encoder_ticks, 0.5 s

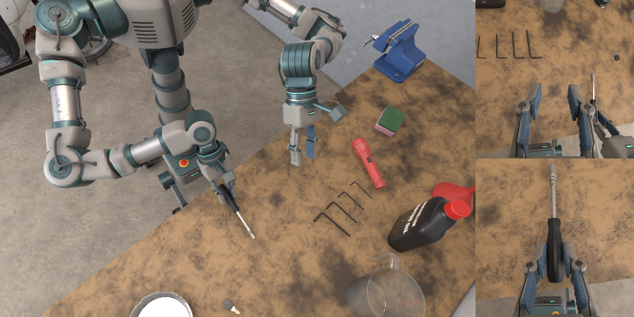R joints 63 29 -69 112 -143 95 70, 531 -78 46, 53 0 -85, 0 -100 0, 23. L joints 74 31 -56 105 -127 91 65, 592 97 196, 58 -19 -79, 1 -97 24, 38. Torso joints 379. Base. Camera 761 -231 789, -37 29 -88, 55 83 4
2762,2373,1267,3321,423,3127,2848,23,2890,2398,1416,3245,602,3084,2790,38,379,0,0,2048

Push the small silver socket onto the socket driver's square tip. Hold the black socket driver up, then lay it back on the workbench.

2741,2372,1246,3307,394,3106,2847,0,2891,2398,1416,3244,603,3085,2790,38,379,0,0,2048
